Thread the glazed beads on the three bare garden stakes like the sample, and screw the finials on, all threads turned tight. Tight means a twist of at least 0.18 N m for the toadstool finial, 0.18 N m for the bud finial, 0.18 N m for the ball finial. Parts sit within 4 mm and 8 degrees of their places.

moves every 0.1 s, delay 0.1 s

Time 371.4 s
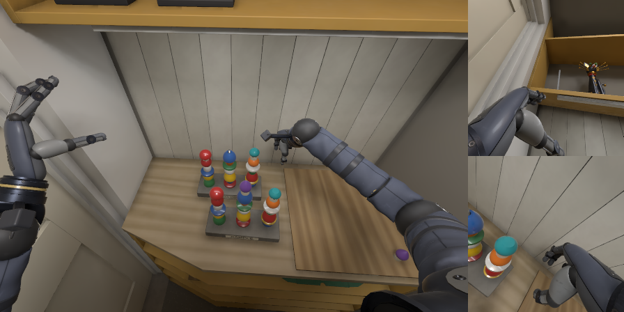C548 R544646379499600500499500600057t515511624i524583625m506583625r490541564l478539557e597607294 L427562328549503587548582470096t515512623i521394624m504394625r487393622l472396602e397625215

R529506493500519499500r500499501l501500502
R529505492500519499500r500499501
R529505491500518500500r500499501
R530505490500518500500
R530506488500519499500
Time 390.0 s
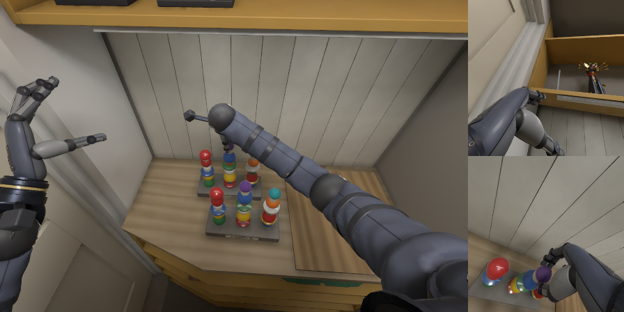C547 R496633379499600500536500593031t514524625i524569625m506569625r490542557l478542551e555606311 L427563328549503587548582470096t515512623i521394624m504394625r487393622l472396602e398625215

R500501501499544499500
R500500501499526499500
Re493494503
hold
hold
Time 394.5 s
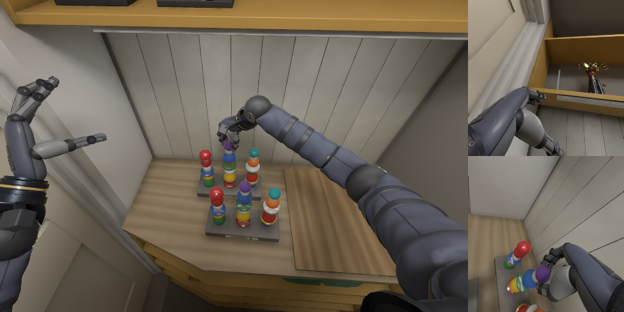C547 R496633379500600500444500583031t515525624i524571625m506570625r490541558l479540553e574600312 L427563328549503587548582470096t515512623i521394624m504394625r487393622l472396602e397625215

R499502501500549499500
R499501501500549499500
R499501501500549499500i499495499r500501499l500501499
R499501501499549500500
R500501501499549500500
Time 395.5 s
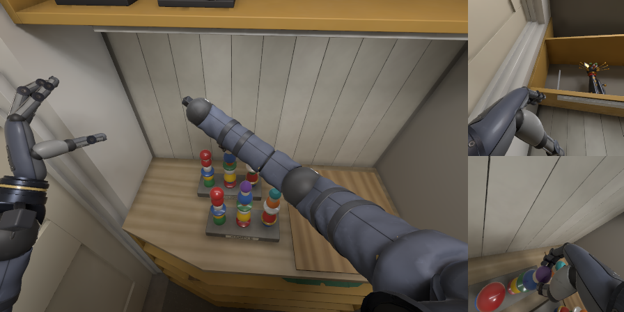C548 R496633379499600501577500564031t513524624i524570625m506570625r490542556l478542551e539602312 L427563328549503587548582470096t515512623i521394624m504394625r487393622l472396602e398625215

Rt503510498i500496499m500497499r500501500
R500501501499499499500t500504500i500499500m500499500r500500501
R500501501499496499500t499499500i500501500m500501500
R500501501499480500500t499498500i500502500m500502500r500499500e522503502
R500501501499461500500t499497500i500503500m500504500
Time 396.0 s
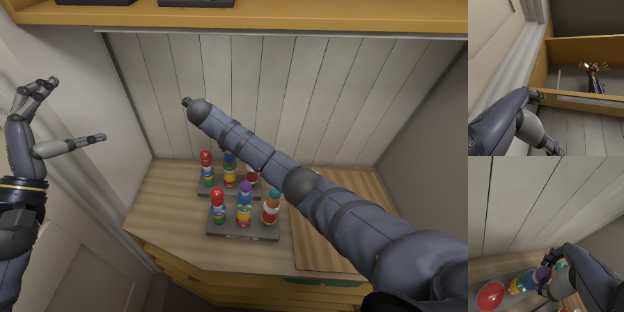C547 R496633379500600501572499569033t514522625i524571626m506571625r490543556l478542551e539602312 L427563328549503587548582470096t515512623i521394624m504394625r487393622l472396602e398625215

R502500500499452500500t500496500i500504500m500504500
R502499499499451500500m500502500
R501500499499451500500m500501500
R499500499499450500500r500499504l500499503e541493499
R499499500500450500500t501500500
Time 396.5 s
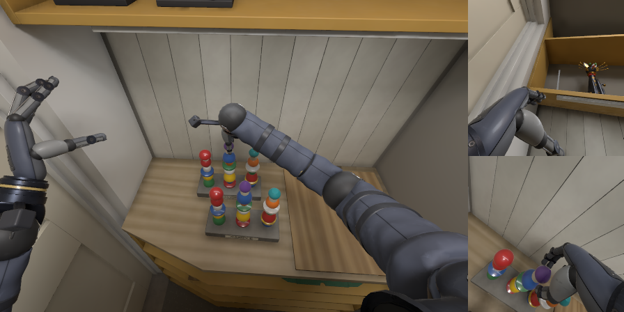C548 R496633379501600500492500600041t514518625i524575625m506574625r490542556l478542551e562605311 L427562328549503587548582470096t515512623i521394624m504394625r487393622l472396602e397625215

R500499501500451501500r500497504l501498506
R501500501499452501500r500499505
R500499501499453501500l500500503
R500499501500453501500r500501503l500500502
R499499501500453501500r500500502l500500502
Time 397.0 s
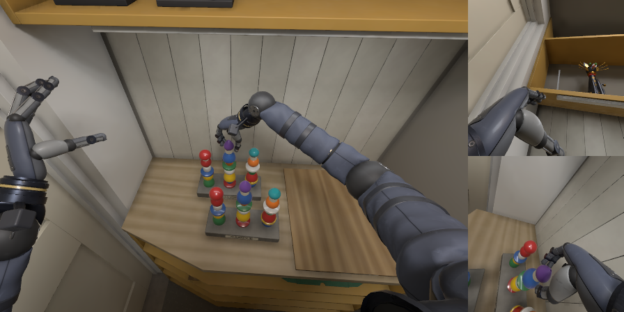C548 R496633379501600500416501554041t514518625i524575625m506574625r491540564l478540558e574598313 L427563328549503587548582470096t515512623i521394624m504394625r487393622l472396602e397625215

R499499501499453501500r500500502
R499499501500452501500
R499499500500457501500
R499499500500466500500
R500500500501472500500
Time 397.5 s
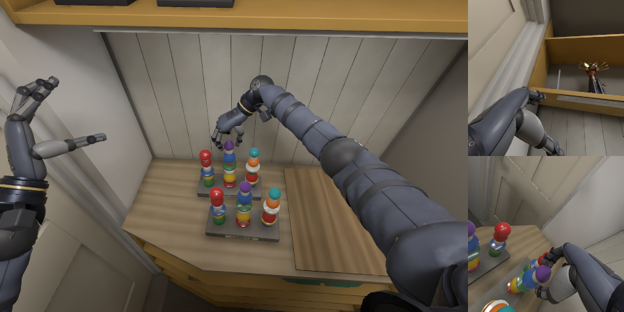C548 R496633379500600499404500472041t514518625i524575625m506574625r491540566l478540559e559588321 L427563328549503587548582470096t515512623i521394624m504394625r487393622l472396602e398625215

R500500500501476500500
R501499500500486499500
R501499500500495499500
hold
hold
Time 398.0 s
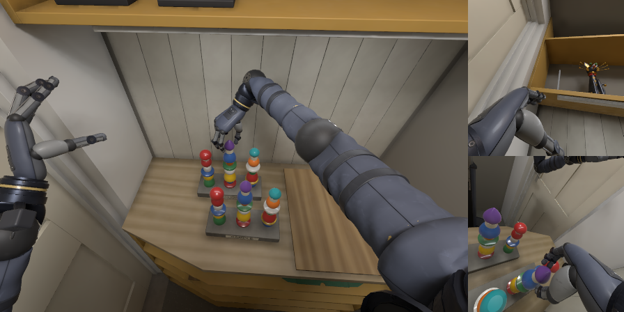C548 R496633379500600500416500446041t514518625i524575625m506574625r491540566l478540559e543578324 L427563328549503587548582470096t515512623i521394624m504394625r487393622l472396602e398625215

hold
Rt501502500i500499500m500499500
R500501500500502500500t501511500i500490500m500491500
R500501500500503500500t501504499i500498500m500499500
R501500500500503500500t501508498i499496499m500497499r500500499l500500499
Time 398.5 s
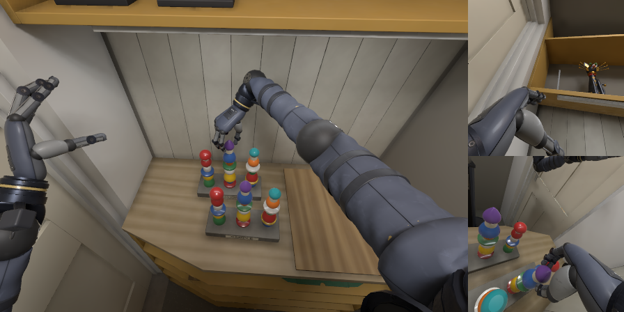C548 R496633379500600500414500448032t515523625i524571626m506570626r491540566l478540559e545579324 L427563328549503587548582470096t515512623i521394624m504394625r487393622l472396602e398625215

R501500500500505500500t501511497i499496498m500496498r500500497l501500497
R500500500500515500500i499494499
R500500500500526500500m500495499r500500497
R501500500500533501500r500500497l500500498
R501501500500540500500l500500498
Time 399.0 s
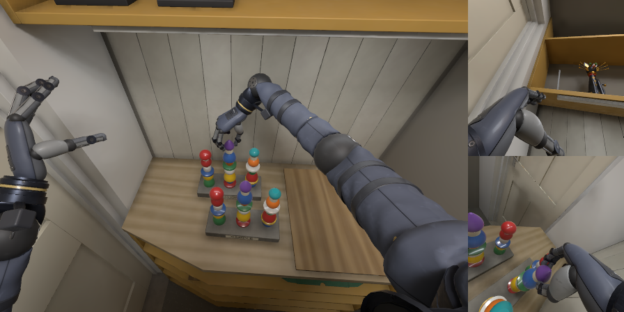C548 R496633379500600500402500482031t515525624i524571625m506571625r491540562l479540556e559589320 L427563328549503587548582470096t515512623i521394624m504394625r487393622l472396602e397625215

R500501500500545500500r499500497l500500498
R500501500500547500500m500495498r499500497l500501498
R500501499500547500500
R500501500500546501500r500501498l500501498
R500501500500546501500
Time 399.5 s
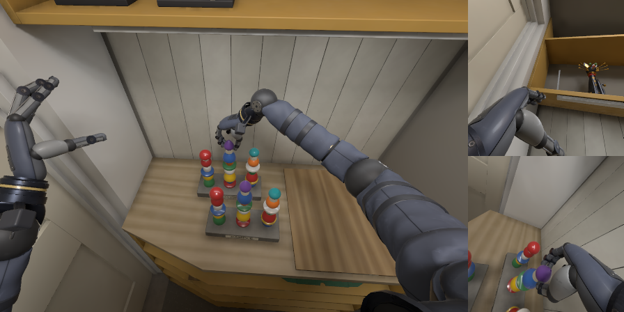C548 R496633379501600500418501557031t515525624i524571625m507570625r490540558l478541553e573597314 L427563328549503587548582470096t515512623i521394624m504394625r487393622l472396602e397625215

R499501500500547500500
R499501500500548499500t500509498r500501499l500501499
R499501501500549500500
R500501501500549500500
R500501501500549499500t502510498m499496499r500501499l500500499
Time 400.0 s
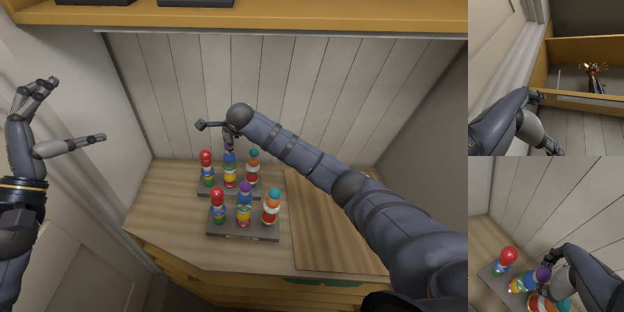C547 R496633379499600500494500600031t514524624i524570625m507570624r490541557l478542552e566604312 L427563328549503587548582470096t515512623i521394624m504394625r487393622l472396602e397625215

R500501501500549499500
R500501501500549499500
R500501501499548499500
R500501500499532499500
R500501500500512499500
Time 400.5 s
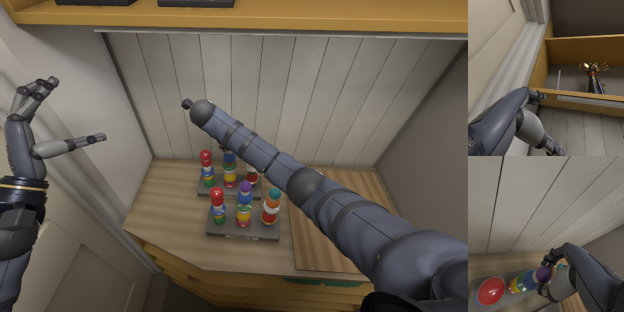C547 R496633379499600500573500568031t514524624i523570625m506570624r490542556l478542551e541603312 L427563328549503587548582470096t515512623i521394624m504394625r487393622l472396602e398625215

hold
hold
R501500500499499500500t502509498i500496499r500501500
R500500501499495500500t500504500i500499500m500499500
R501500501500478500500t499500500i500501500m500501500r500499500
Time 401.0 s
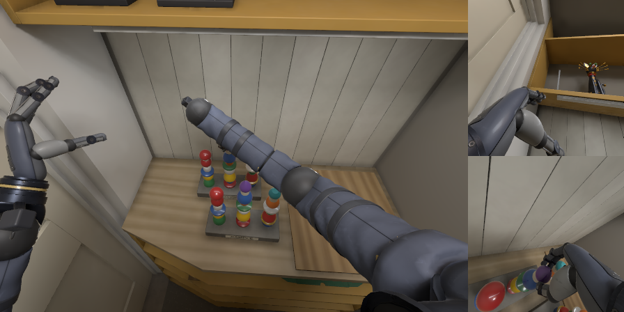C548 R496633379500600500576500565031t515524624i524570625m506570625r490543556l478542551e538602312 L427563328549503587548582470096t515512623i521394624m504394625r487393622l472396602e398625215

R501500501500460500500t499498500i500502500m500502500r500499500e542509500
R502500500500453500500t500497500i500503500m500503500
R502500500500451500500i500503500m500503500
R501499500500450501500m500501500
R500499500500451501500e541493499
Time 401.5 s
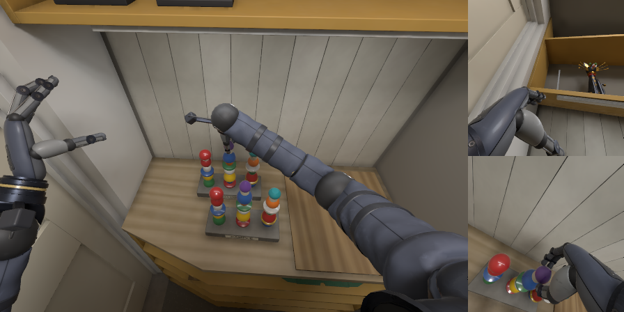C548 R496633379501600500508500600038t514520624i524574625m506573625r490542556l478542551e557605311 L427562328549503587548582470096t515512623i521394624m504394625r487393622l472396602e397625215

R499499500500451501500t500499500i500501500m500501500r500499504l500499501
R499499500499451501500l501498505
R500499501499452501500t501499500m501501500r500499507l501499504
R501499502500453501500l501499506
R500499502500453501500r500500504
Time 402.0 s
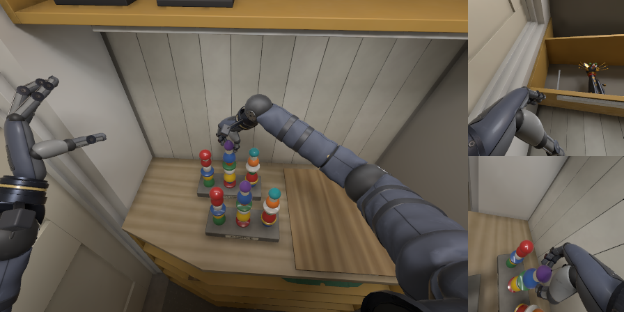C548 R496633379501600499425501566040t515520624i524575625m506574625r490540562l478540555e573600312 L427562328549503587548582470096t515512623i521394624m504394625r487393622l472396602e397625215

R499499501500453501500l500499504
R499499500500453501500r500500502
R499499500500453501500
R499499500500459501500
R499499500500467500500
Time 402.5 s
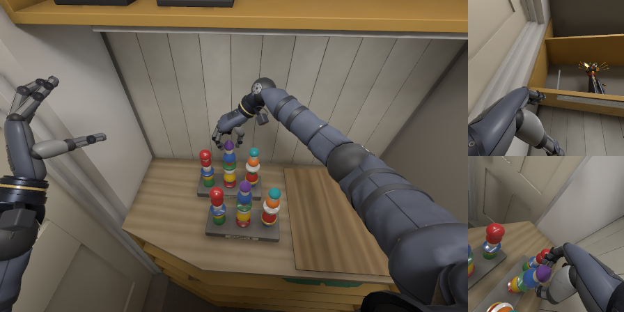C548 R496633379500600500401500484040t515519624i524575625m507574625r490540566l478539560e563591319 L427562328549503587548582470096t515512623i521394624m504394625r487393622l472396602e397625215

R500500501500471500500
R500500500500476500500
R501500499501487500500
hold
R502500500500500499500
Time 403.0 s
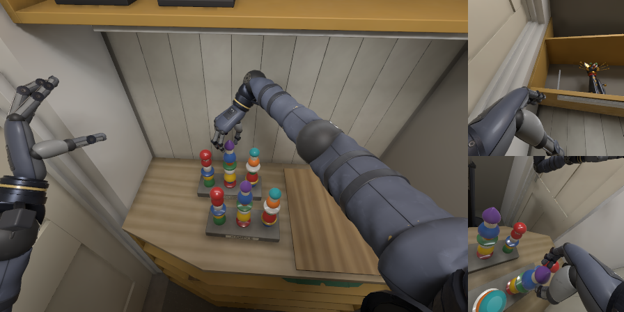C548 R496633379499600500416500446040t515519624i524575625m507574625r490540566l478539560e545579324 L427563328549503587548582470096t515512623i521394624m504394625r487393622l472396602e398625215

hold
R500500501
hold
hold
R500500500500501500500t500506500i500494500m500495501
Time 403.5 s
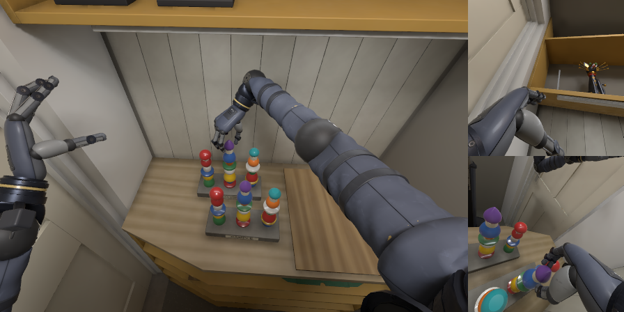C548 R496633379500600500416500446040t515519624i524575625m507574625r490540566l478539560e543578324 L427562328549503587548582470096t515512623i521394624m504394625r487393622l472396602e398625215

R501500500500502500500t500511500i500488500m500489501
R501500500500503500500t500502500i500497500m500498500
R501500500500506500500t500504499i499498499m500500499r500500499l501500499
R501501500500516500500t501509498i499497499m500498498r500500497l501500497
R501501500500526500500t502511497i499495498m500496498
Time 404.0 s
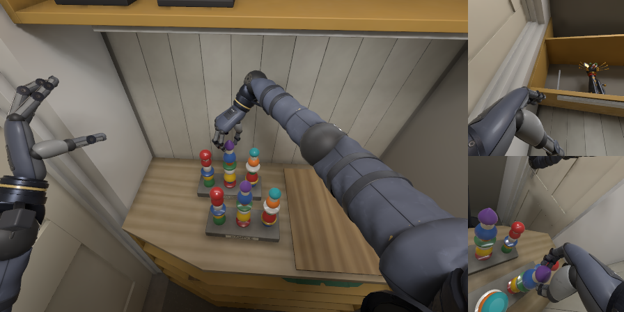C548 R496633379501600500411501454032t514523624i524571626m507571625r490540565l479539559e546580324 L427562328549503587548582470096t515512623i521394624m504394625r487393622l472396602e398625215

R501501500500532501500t502510498i499495499r500500497l501500497
R501501500500539500500t502511498i499493499m499495499r500500497l501500497
R500501499500545500500
R500501499500547500500t501510498r499500497l500500498
R500501500500547500500
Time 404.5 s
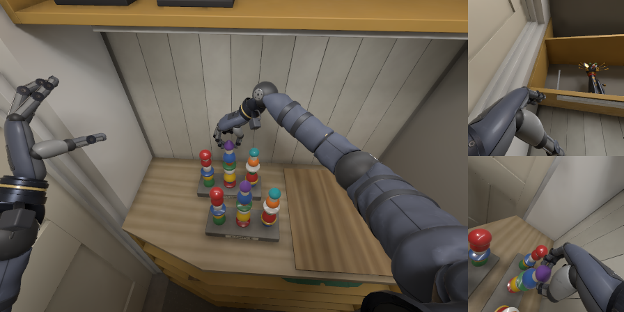C547 R496633379501600500403501524030t515525624i524571626m506570625r491540560l480539554e568594317 L427562328549503587548582470096t515512623i521394624m504394625r487393622l472396602e397625215

R500502500500547500500i499493498r500501497l500501498
R500502499500546501500e501515491
R500501500500547500500
R500501500500548499500r499501499l500501499
R500501500500549499500
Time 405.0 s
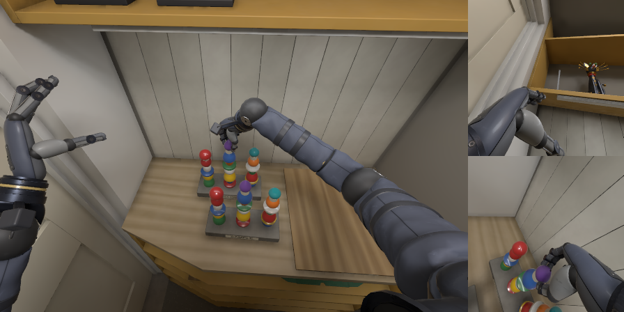C548 R496633379500600500458500591030t515525624i524570625m506569625r491541557l479540552e572602311 L427562328549503587548582470096t515512623i521394624m504394625r487393622l472396602e397625215

R500501500500549500500
R500501500500549500500t502511498r500501499l500501499
R499501500500549499500
R499501501500549499500
R500501501500547499500e452487504
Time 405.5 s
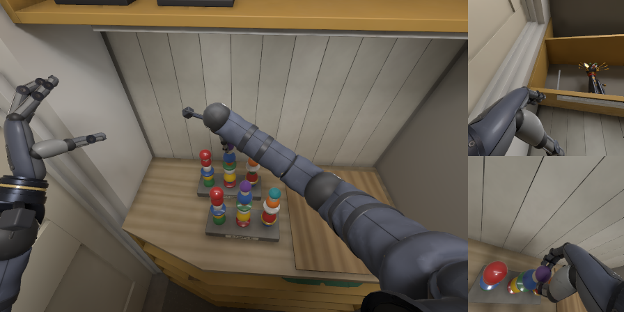C547 R496633379499600500547500588030t514524624i524570625m506569625r490542556l478542551e552606312 L427562328549503587548582470096t515512623i521394624m504394625r487393622l472396602e397625215

R500501500499532499500
R500501500499513499500
Rt503510498i499494499m501497499r500501500
Rt503512498m501496499
Rt502510498i499495499m500497499
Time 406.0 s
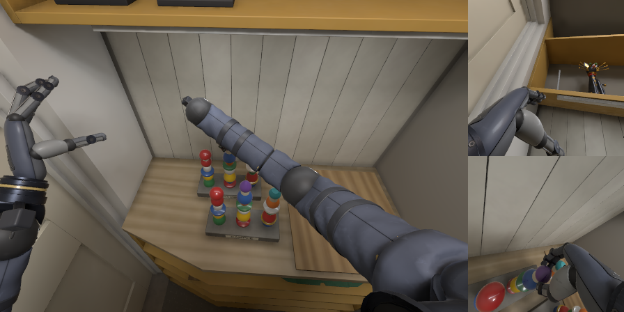C548 R496633379500600500577500564030t515524624i524570625m506569625r490543556l478542551e538602312 L427562328549503587548582470096t515512623i521394624m504394625r487393622l472396602e397625215

R500501500500499500500t500504499i500498499m500499499
R500501501500496500500t499499500i500501500m499500500r500499500
R501500501500481500500t500498500i500502500m500502500
R501500501500463500500t500497500i500503500m500503500
R501500500500454500500t500497500i500503500m500504500e547508498
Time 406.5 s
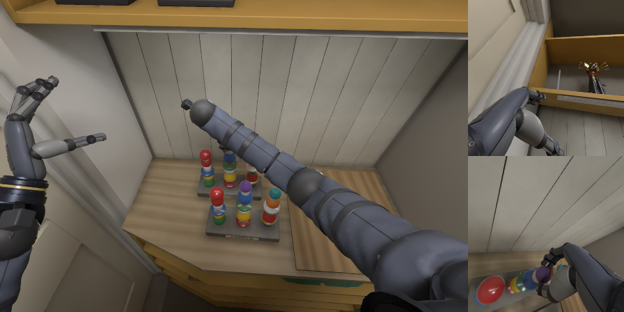C548 R496633379500600500562500579034t514522624i524572625m506571625r490542556l478542551e542603312 L427562328549503587548582470096t515512623i521394624m504394625r487393622l472396602e398625215

R501499500500452501500
R501499500500451501500t500498500r500499502l500499501
R500499500500451501500r500499506l501498505
R500499500500451501500m501501500r500499506l500499504
R500499501500451501500r500499503l500499503
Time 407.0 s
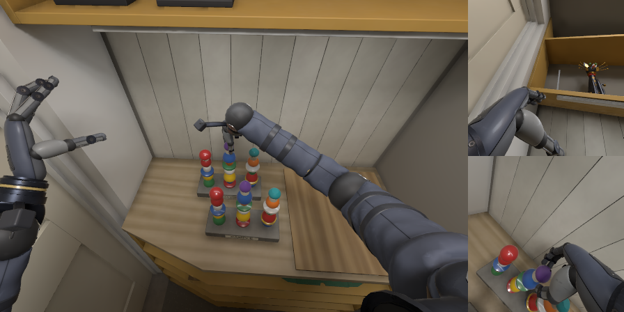C548 R496633379501600500475500597040t514519624i524574625m506574625r490541560l479540554e565605311 L427562328549503587548582470096t515512623i521394624m504394625r487393622l472396602e397625215

R500499502500452501500r500500502l500500502
R500498502500453501500t501500500r500500502
R500499501500453501500r500501503l500500502
R499499501500453501500r500500502
R499499501499453501500r500500502l500500502
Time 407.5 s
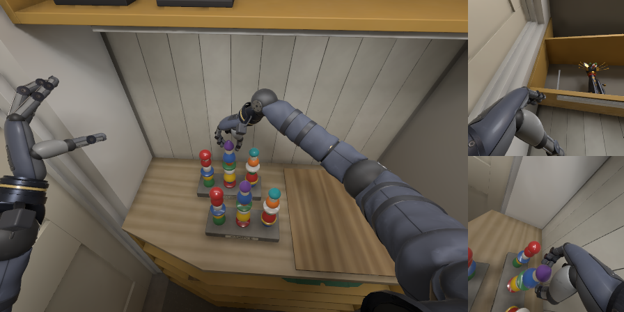C548 R496634379501600500408501539041t515519624i524574625m507575625r490541564l478540557e572598314 L427562328549503587548582470096t515512623i521394624m504394625r487393622l472396602e397625215

R499499501500452500500
R499499500500457501500
R499499500500466501500l501499501
R500500500501471500500
R500500500501474499500
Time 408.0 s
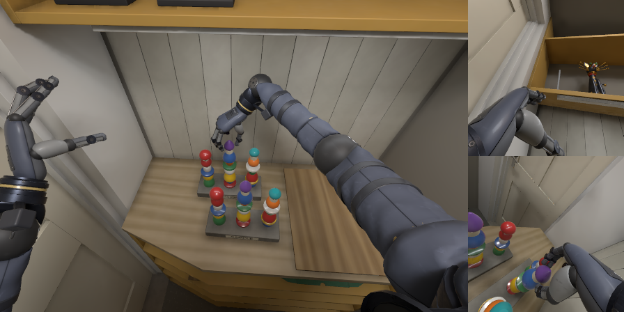C548 R496633379500600500407500464041t515519624i524574625m507575625r490541566l479539559e555587322 L427563328549503587548582470096t515512623i521394624m504394625r487393622l472396602e398625215

R500499500500485500500
R500499500500495500500
R502501500
hold
Rt500504500i500496500m500496500
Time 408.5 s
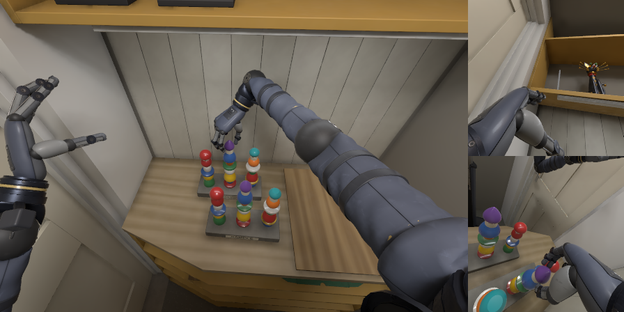C548 R496633379500600500416500446041t515519624i524574625m507575625r490541566l479539559e543578324 L427562328549503587548582470096t515512623i521394624m504394625r487393622l472396602e398625215

R500500500500502500500t500512500i500489500m500488500
Rt500506500i500494500m500494500
R500500500500503500500t500503499i499500499m500500499r500500499l500500499
R501501501500506500500t501508498i499499499m499500498r500500497l500500498
R501501501500516500500t501511497i499498499m499498498l501500497
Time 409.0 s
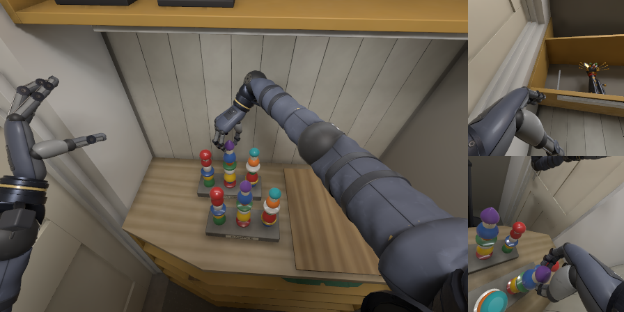C548 R496633379500600500413500450033t515523624i524571625m507570625r490541565l479539559e545580324 L427562328549503587548582470096t515512623i521394624m504394625r487393622l472396602e398625215

R501501500500526500500t501509498i499496499r500500497
R501501500500532500500t501510498i499493499m500495499r500500497l501501497
R500501500500539500500
R500501500500545500500r499500497l500500498
R501501500500547500500r499500497l500500498
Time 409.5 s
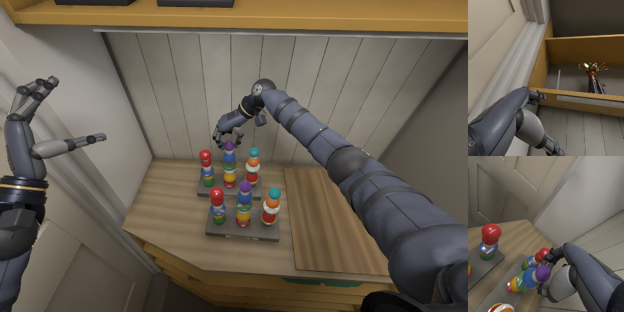C547 R496633380501600500400501506030t515525624i524571625m506570624r491541561l479540555e563593319 L427562328549503587548582470096t515512623i521394624m504394625r487393622l472396602e397625215

R501502500500547500500
R501502500500548500500m500496499r500501497l500501498
R500501500500548500500
R500502500500548500500
R500502500500549500500r500501499l500501499
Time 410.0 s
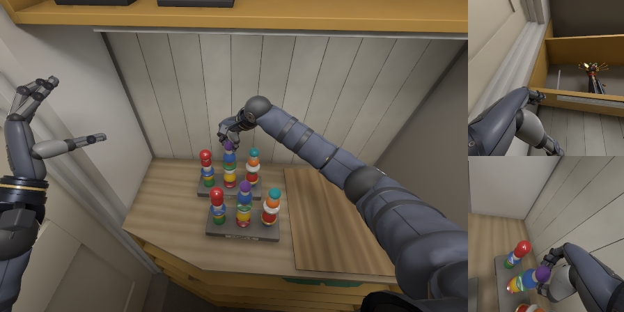C547 R496633379500600500443500582030t515524624i524570625m506570624r490541557l479540552e573601312 L427562328549503587548582470096t515512623i521394624m504394625r487393622l472396602e397625215

R500501500500549500500
R500501500500549500500
R500501501499549499500
R500501501499549499500
R500501500500549499500
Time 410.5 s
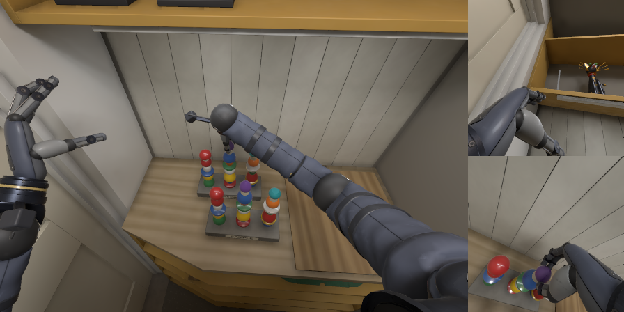C547 R496633379499600500532500595031t515524624i524570625m506569624r490542556l478541551e557606311 L427562328549503587548582470096t515512623i521394624m504394625r487393622l472396602e397625215

R500501500500547499500i499495499m500498500r500501499
R500501500499530499500
R500501500499511499500
R501501500
hold
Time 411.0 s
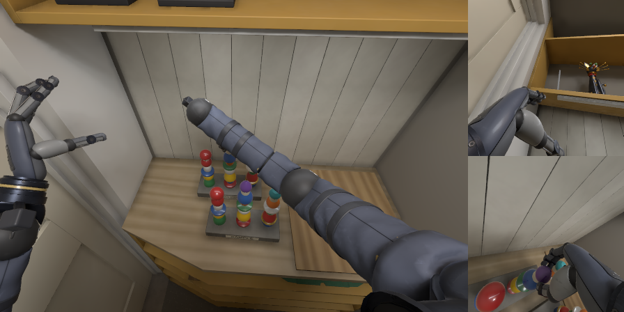C548 R496634379500600500577500564031t514524624i524570625m506570625r490543556l478541551e538603312 L427562328549503587548582470096t515512623i521394624m504394625r487393622l472396602e398625215

Rt502509498i500496499
R501501500500499500500t500503500i500499500m500499500
R501501500500496500500t500499500i500501500m500501500e507500502
R501500501500480500500t499498500i500502500m500502500e522504502
R501500501499461500500t499497500i500503500m500504500
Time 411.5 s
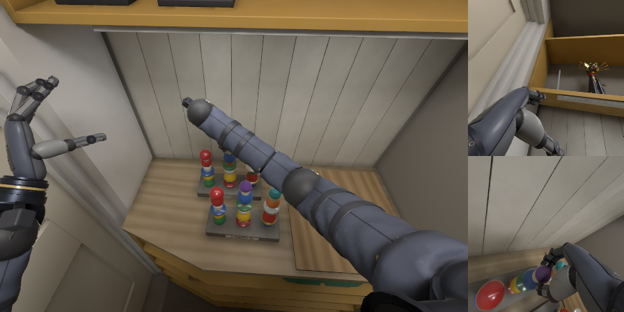C548 R496633379500600500572500569033t515522624i524571625m506570625r490543556l478541551e539603312 L427562328549503587548582470096t515512623i521394624m504394625r487393622l472396602e398625215

R501500500500453500500t499497500i500503500
R501500500500451501500
R501499500500450501500t500499500m500501500r500500501l500500501e546498498
R500499500500451500500t501500500i500501500m500501500r500500503l500500503
R499499500500451500500t501500500r500497505l500499503
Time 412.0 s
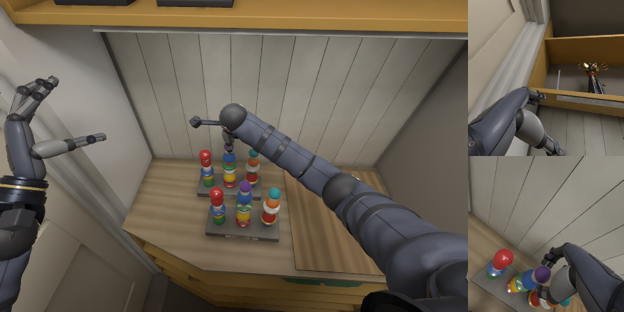C548 R496634379501600500491500600040t514519624i524574625m506574625r490543556l478541551e561606311 L427562328549503587548582470096t515512623i521394624m504394625r487393622l472396602e397625215

R499499501500450501500r500498506l501498505
R500499501500451502500r500499503l500499503
R500499501500453501500r500500502l500500503
R500499501500454501500r500500502l500500502
R499498501500453501500r500499503
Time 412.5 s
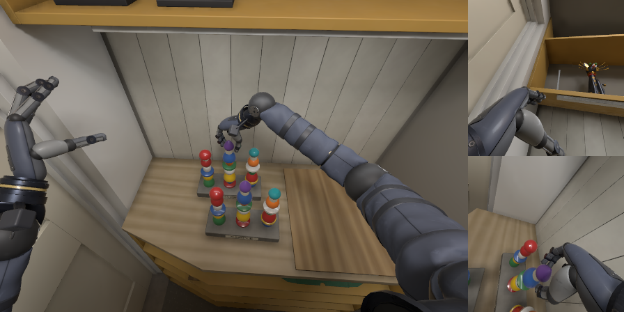C548 R496634379501600500416501554040t515519624i524575625m506574625r490540562l478540557e573599313 L427563328549503587548582470096t515512623i521394624m504394625r487393622l472396602e397625215

R498498501500453501500r500500502l501500501
R498499501500452501500r500500502l501500501
R499500500500458501500
R499499500500467500500l500499501
R500500500500472499500
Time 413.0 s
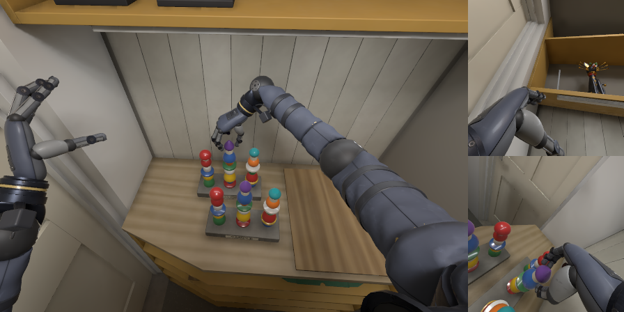C548 R496634379500600500404500473040t515519624i524575625m506574625r490540566l479540559e558589320 L427563328549503587548582470096t515512623i521394624m504394625r487393622l472396602e398625215

R500500500500475500500
R500500500500485500500
hold
hold
R502500500
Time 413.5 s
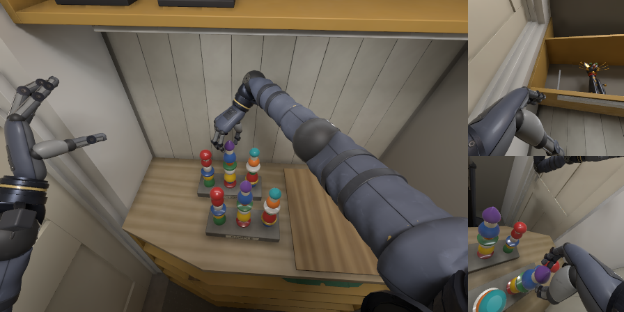C548 R496633379500600500416500446040t515519624i524575625m506574625r490540566l479539559e542578324 L427563328549503587548582470096t515512623i521394624m504394625r487393622l472396602e398625215

hold
hold
R499500500500501500500t500504500i500496500m500496500
R500500500500502500500t500512500i500488500m500488500
R501500499500503500500t501504500i500498500m500498500
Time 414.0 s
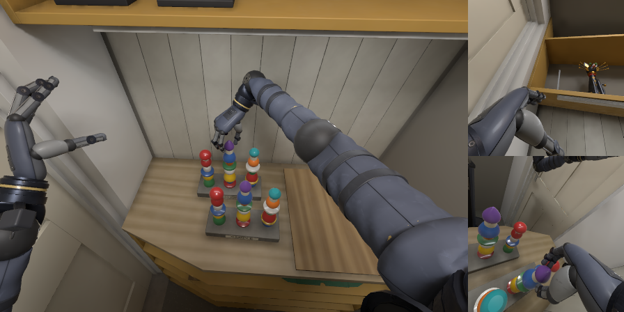C548 R496633379500600500415500447036t515521624i524572625m506572625r490540566l479539559e543578324 L427563328549503587548582470096t515512623i521394624m504394625r487393622l472396602e398625215

R501500500500505500500t501508498i499497499m500499499r500500498l500501498
R501501500500516500500t502512497i499497498m500499498r500500497l501500497
R500501500500527500500t502510498i499495499m500496499l501501497
R501500499500532500500t502511498i499494499m500495499r500500497l501501497
R501501499500539500500i499493499r500500497
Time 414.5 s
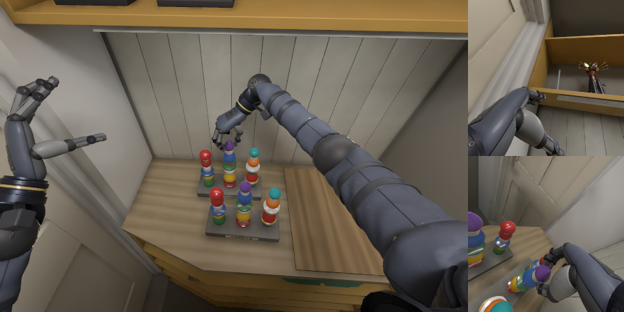C548 R496634379501600500403501475031t514525624i524571625m506570625r490540563l479540556e554587322 L427563328549503587548582470096t515512623i521394624m504394625r487393622l472396602e397625215

R500502499500545500500l500500498
R500501499500548500500r500500497l500500498
R501501499500549500500
R500502499501549500500r500501497l500501498
R500502499501548500500e499516490
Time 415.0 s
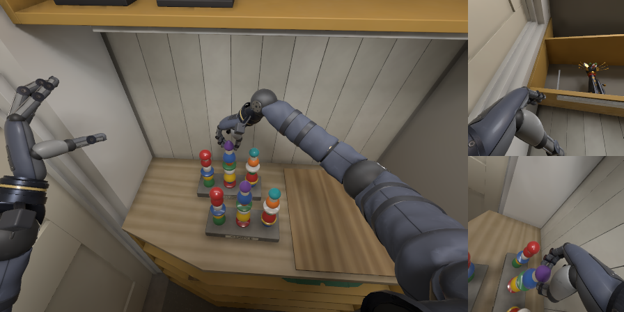C548 R496634379501600499419501558030t514525624i524571625m506569625r491540559l479540553e572598313 L427563328549503587548582470096t515512623i521394624m504394625r487393622l472396602e397625215

R500501499500548500500
R499501500500549500500r499501499l500501499
R499502500500549499500
R499501500500549499500
R499501500500549499500t503511498m500496499r500501499
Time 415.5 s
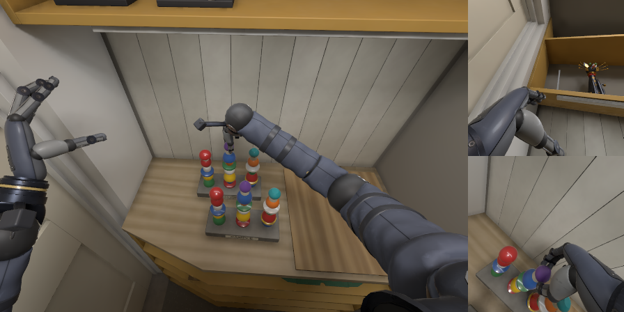C547 R496634379499600500497500600030t514524624i524570625m506569625r490541557l478542551e564606310 L427563328549503587548582470096t515512623i521394624m504394625r487393622l472396602e397625215

R499501500500549499500
R499501501500549499500e451491505
R499501500499546498500
R499501500499529498500
hold
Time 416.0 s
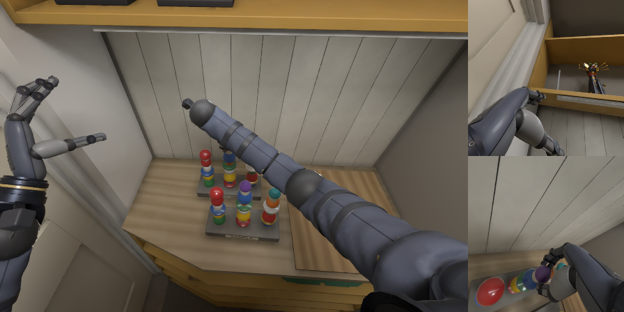C547 R496634379499600500574500567030t514524624i524570625m506569625r490542556l478542551e541604312 L427562328549503587548582470096t515512623i521394624m504394625r487393622l472396602e397625215

hold
hold
Rt503509498i499496499m500497499r500501500
R500501501500495500500t501503500i500499500m500499500
R500500501500478500500t500499500i500501500m500501500r500499500
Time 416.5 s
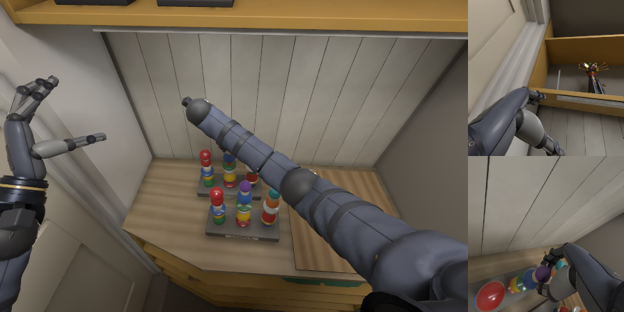C547 R496634379500600500576500565031t514524624i524571625m506569625r490543556l478542551e538603312 L427562328549503587548582470096t515512623i521394624m504394625r487393622l472396602e397625215

R501500501500460500500t499498500i500502500m500502500r500499500
R501500501500452500500t500497500i500503500m500503500e548507499
R501500501500451500500t500497500i500504500m500504500
R501500500500451500500t500497500i500502500m500503500
R500500500500451500500
